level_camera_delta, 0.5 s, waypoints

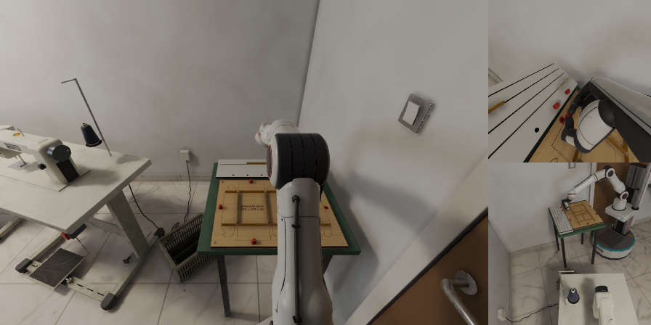R 221 629 734, 0 100 0, 98 0 18, 0, tips 24 53 154, 26 81 156, 9 64 89, -14 60 79, -31 60 72. Base. Head -23 36. Camera 1473, 0 59 81, 100 0 0

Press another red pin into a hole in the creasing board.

R500510500500500500500t503521489i504480488m500500500r500500500l501500500 B500500500
